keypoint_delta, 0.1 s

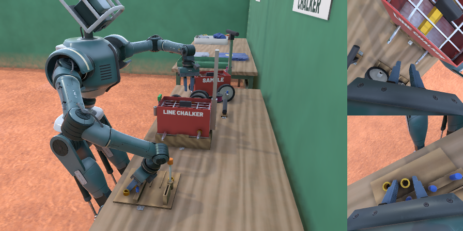R -157 695 967, -53 81 26, 43 -1 90, 39. L 85 487 1561, 3 100 -10, -97 0 -26, 24. Base. Camera 1459, 0 38 92, 100 0 0

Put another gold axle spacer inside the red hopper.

R500502500516500535483500465 L500500500
